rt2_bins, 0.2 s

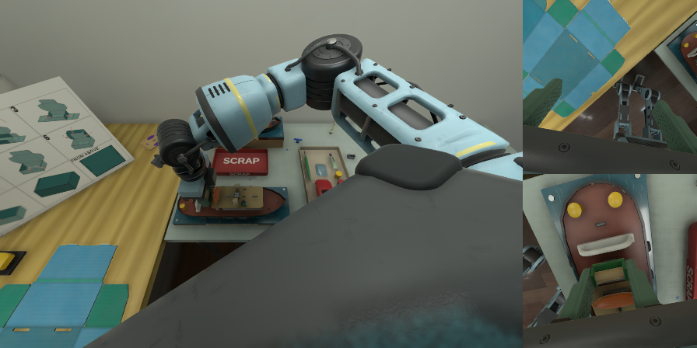R 457 -35 71, 0 0 -100, 85 -53 0, 39. L 399 297 402, 0 0 -100, 0 -100 0, 110. Base. Head -32 54. Camera 169 -39 516, 49 -31 -81, -54 -84 0

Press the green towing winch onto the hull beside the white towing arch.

0 128 128 128 128 128 128 177 128 128 128 128 128 128 0 128 128 128 128 128
